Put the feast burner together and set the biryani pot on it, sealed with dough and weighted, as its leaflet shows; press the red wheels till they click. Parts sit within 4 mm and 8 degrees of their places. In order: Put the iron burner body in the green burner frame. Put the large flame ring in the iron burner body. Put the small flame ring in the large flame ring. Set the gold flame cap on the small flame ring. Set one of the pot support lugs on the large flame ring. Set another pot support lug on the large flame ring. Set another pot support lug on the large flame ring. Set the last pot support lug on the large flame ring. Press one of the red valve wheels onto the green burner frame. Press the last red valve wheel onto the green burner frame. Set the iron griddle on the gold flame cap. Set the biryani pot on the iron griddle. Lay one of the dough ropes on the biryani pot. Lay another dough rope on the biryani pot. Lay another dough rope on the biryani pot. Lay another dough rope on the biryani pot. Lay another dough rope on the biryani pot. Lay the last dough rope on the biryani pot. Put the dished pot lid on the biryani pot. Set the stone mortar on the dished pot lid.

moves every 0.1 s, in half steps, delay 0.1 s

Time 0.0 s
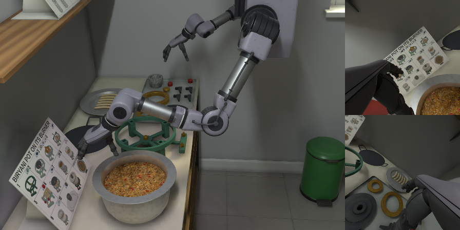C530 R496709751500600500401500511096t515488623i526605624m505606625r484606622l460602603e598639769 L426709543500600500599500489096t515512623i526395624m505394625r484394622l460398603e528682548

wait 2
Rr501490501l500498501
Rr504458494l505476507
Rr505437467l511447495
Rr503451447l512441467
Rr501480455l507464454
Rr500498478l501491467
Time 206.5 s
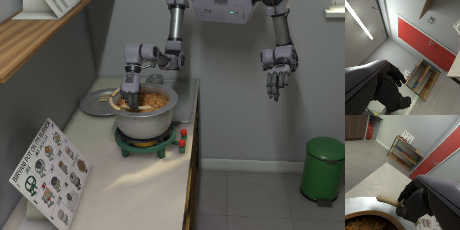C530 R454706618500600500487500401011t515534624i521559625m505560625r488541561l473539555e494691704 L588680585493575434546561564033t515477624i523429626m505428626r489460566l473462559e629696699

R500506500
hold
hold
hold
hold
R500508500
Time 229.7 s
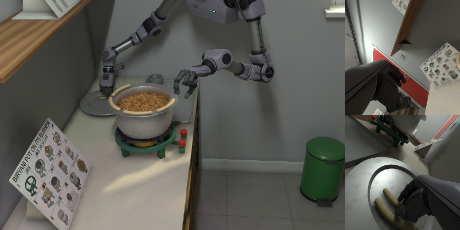C530 R398775777499600500490500401013t515533625i522561626m505560625r489540566l473538560e464681807 L502680598460575447572561532033t515477624i523429626m505428626r489460566l473462559e594696675

Rr500500497l500500497
Rt500504499r500500497
hold
Rr500501498l500501498
R500498500
R500476500
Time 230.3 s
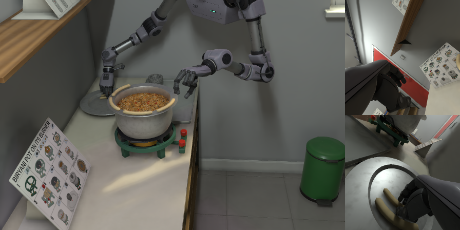C530 R398775778499600500490500401012t515534624i522561625m505561625r488541561l473538555e464681808 L502680598460575447572561532033t515477624i523429626m505428626r489460566l473462559e594696675

R500452497
R503428484
R507416464500502497500
R511408444
R514404431500502497500
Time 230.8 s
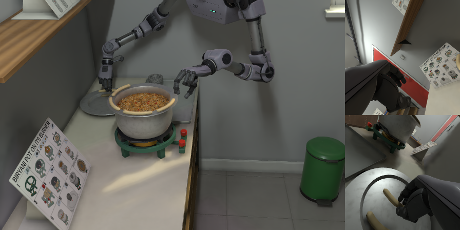C530 R399758772500600500489500401012t515534624i522561625m505561625r488541561l473539555e468678819 L502680598460575447572561532033t515477624i523429626m505428626r489460566l473462559e594696675

R518406423501504498500
R519408422501506498500
R522408424500508497500
R527406428500510500500
R530404431500510500500
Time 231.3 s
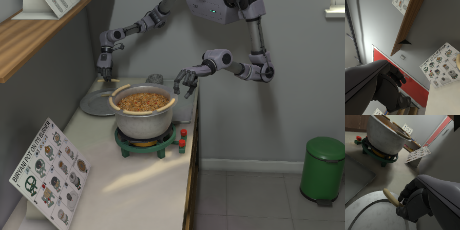C530 R404732752501600502484502401012t515534624i522561625m505561625r488541561l473539555e470675823 L502680598460575447572561532033t515477624i523429626m505428626r489460566l473462559e594696675

R533404433498512499500
R532404441497514500500
R529414451499512502500
R525428461499510502500
R517448470497510500500
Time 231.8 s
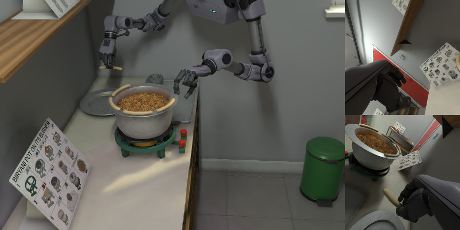C530 R412707736500600501473501404012t515534624i522561625m505561625r488541561l473539555e470678819 L502680598460575447572561532033t515477624i523429626m505428626r489460566l473462559e594696675

R510468485497506500500
R505484494
R501494498500500500500
hold
hold
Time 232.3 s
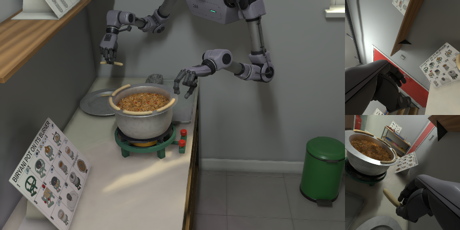C530 R414701733499600500469500405012t515534624i522561625m505561625r488541561l473539555e469680816 L502680598460575447572561532033t515477624i523429626m505428626r489460566l473462559e594696675

hold
B499501501
B496507508
B489519519
R505502497t502503499 B480531532
B473540542
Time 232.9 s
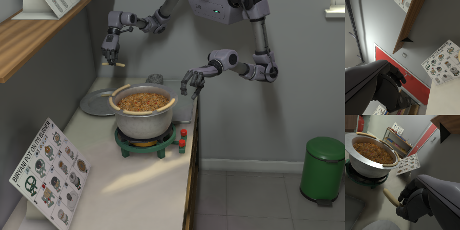C530 R420701726499600500473500404012t515534624i522561625m505561625r488541561l473539555e471680812 L512680594462575445571562535033t515477624i523429626m505428626r489460566l473462559e600696675

B469545548
B468547550
R500500500 B470544548
Rt500503500 B475538541
Rt499502500 B481528530
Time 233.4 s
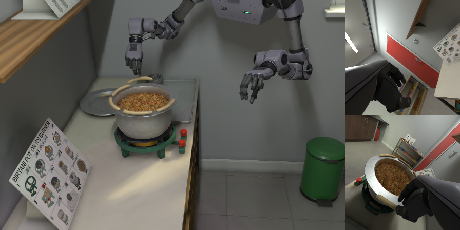C530 R454701695500600500490500400008t517537623i522560625m505560625r488541561l473539555e487680790 L568680582473575439563561547033t515477624i523429626m505428626r489460566l473462559e638696678

B490516517
Rt499499501i500499501m500498501r500499506l500499505 B504494494
Rt499502501i500497501m500497501
Ri500496500m500496500
Rt500505500i499494500m500495500r500500501
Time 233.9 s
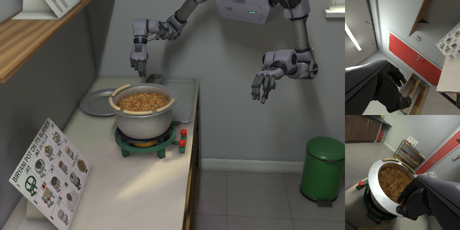C530 R455700693499600500492500400003t515539625i521557626m505557625r489540566l473538559e491680786 L572680582474575439562562549033t515477624i523429626m505429626r489460566l473462559e645696679

Rt500505500i499494500m500495500
Rm500495500
Rt500505498i500497498m500498499r500500499l500500499
Rt501506498i500496498m500499499r500500497l500500498
Rm500499499l500500498
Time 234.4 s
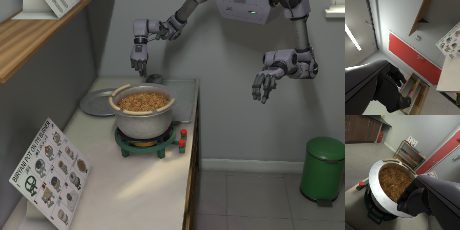C530 R458701692500600500493500400000t515543624i521553625m505552625r489540565l473538559e491680785 L575680582474575439562561549033t515477624i523429626m505429626r489460566l473462559e646696679

Rr500500497l500500498
Rr500501498l500500498
Rr500501498l500501498
hold
Rr500500499
Rl500500499
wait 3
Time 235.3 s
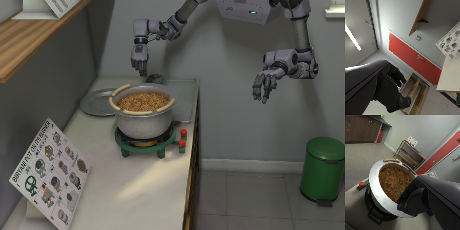C530 R458701692500600500493500400000t515543624i521553626m505552625r489541561l473538555e491680785 L575680582474575439562561549033t515477624i523429626m505429626r489460566l473462559e646696679

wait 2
B501499500
B506490503
B513478506
B517470508
B517471508
B511481505
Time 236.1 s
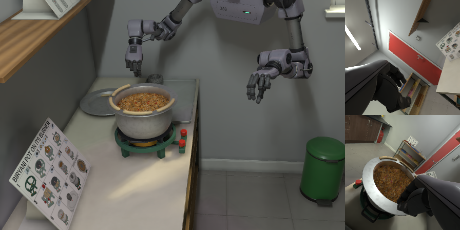C530 R449701691499600500494500400000t515543624i521553626m505552625r489541561l473538555e481680785 L568680583475575438561561549033t515477624i523429626m505429626r489460566l473462559e638696681

hold
Ri500497499
hold
Rt500504498
hold
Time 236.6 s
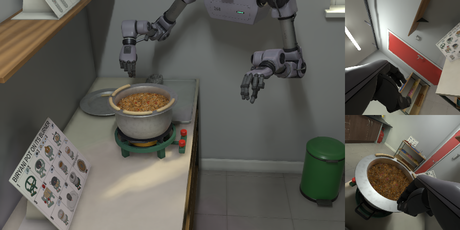C530 R444701691500600500495500400000t515543624i521553626m505552625r489541561l473538555e475680785 L564680583476575438561561550033t515477624i523429626m505429626r489460566l473462559e633696682

hold
Rt501504499
hold
hold
hold
